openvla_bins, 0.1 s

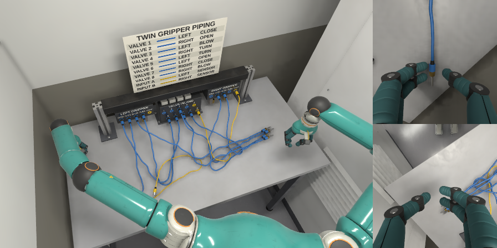R 447 78 1089, -2 59 81, -99 -14 7, 15, tips 0 -16 146, 12 16 146, -12 16 147. L -499 151 1212, -4 58 81, -56 66 -50, 26, tips 0 22 146, 12 -21 147, -12 -21 147. Base. Camera 1128, 2 -58 -82

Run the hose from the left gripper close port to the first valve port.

128 128 128 128 128 128 31 128 128 128 128 128 128 128 128 128 129 130 132 128 127 127 37 128 127 128 128 129 128 128 129 128 128 128 128
